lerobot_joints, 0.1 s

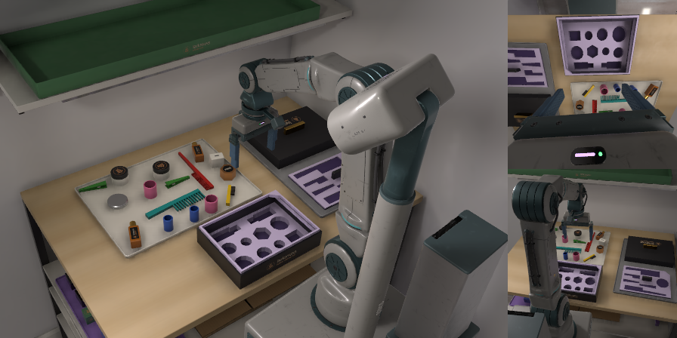R joints 6 2 1 115 0 63 -5, 442 -33 258, 0 0 -100, 0 100 0, 110. Torso joints 458. Base. Camera -401 747 1145, 57 -53 -63, -65 -76 4
{"j1.pos": 5.7, "j2.pos": 2.4, "j3.pos": 0.8, "j4.pos": 114.6, "j5.pos": 0.0, "j6.pos": 63.1, "j7.pos": -4.9, "grip.pos": 100, "t1.pos": 458.0, "forward.pos": 0.0, "left.pos": 0.0, "turn_left.pos": 0.0}

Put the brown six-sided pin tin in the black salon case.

{"j1.pos": 5.7, "j2.pos": 2.2, "j3.pos": 0.8, "j4.pos": 114.8, "j5.pos": 0.0, "j6.pos": 63.0, "j7.pos": -4.9, "grip.pos": 100, "t1.pos": 458.0, "forward.pos": 25.5, "left.pos": -0.6, "turn_left.pos": -3.2}
